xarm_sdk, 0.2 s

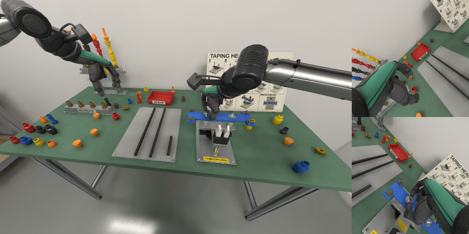R 506 -58 135, 0 0 -100, 96 26 0, 9, tips 17 30 106, 18 63 108, 6 45 64, -10 42 58, -21 41 52. L 526 305 215, -1 1 -100, -99 17 1, 56, tips 15 -11 125, 24 -82 126, 6 -82 125, -10 -40 66, -22 -39 59. Base. Head 7 31. Camera 164 11 409, 75 10 -65, 12 -99 -2
right.set_servo_cartesian([505.7, -58.3, 135.4, -179.8, 0.1, 105.2])
right.set_gripper_position(82)
right.move_thumb(17.1, 29.5, 105.9)
right.move_index(18.1, 63.0, 108.0)
right.move_middle(6.2, 44.5, 64.2)
right.move_ring(-10.0, 41.8, 57.6)
right.move_little(-21.5, 40.9, 52.4)
left.set_servo_cartesian([526.5, 304.7, 215.1, 179.2, 0.2, -99.7])
left.set_gripper_position(500)
left.move_thumb(14.8, -10.8, 124.5)
left.move_index(23.7, -82.3, 125.8)
left.move_middle(6.5, -82.2, 125.5)
left.move_ring(-10.0, -40.2, 65.8)
left.move_little(-21.6, -39.3, 59.0)
base.move(0.0, 0.0, 0.0)
head.move(6.9, 30.9)

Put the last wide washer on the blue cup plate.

right.set_servo_cartesian([506.0, -57.9, 137.3, -179.8, 0.1, 105.2])
right.set_gripper_position(49)
right.move_thumb(17.0, 30.9, 104.8)
right.move_index(18.6, 58.5, 105.7)
right.move_middle(6.2, 44.6, 64.1)
right.move_ring(-10.6, 41.3, 58.2)
right.move_little(-20.6, 40.0, 53.0)
left.set_servo_cartesian([526.7, 305.0, 215.0, 179.2, 0.2, -99.7])
left.move_thumb(14.9, -10.9, 124.5)
left.move_index(23.7, -82.5, 125.8)
left.move_middle(6.4, -82.3, 125.5)
left.move_ring(-10.1, -40.1, 65.6)
left.move_little(-21.4, -39.3, 59.1)
base.move(0.0, 0.2, 0.0)
